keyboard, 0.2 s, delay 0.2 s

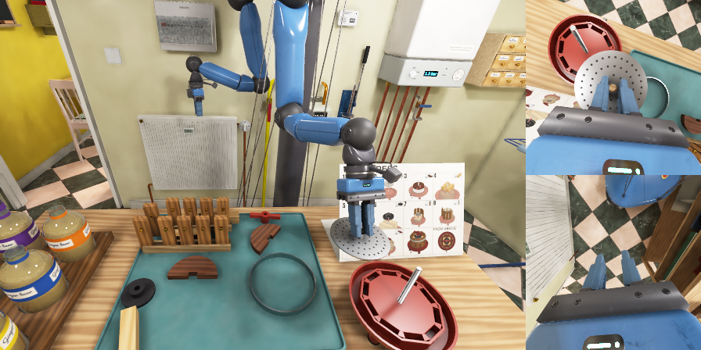R -305 401 1217, 0 100 0, 41 0 -91, 30. L 249 401 416, 9 87 -49, -98 0 -20, 20. Base. Camera 617, 2 53 85, 100 -5 0

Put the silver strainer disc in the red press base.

L> d4 w1 x20
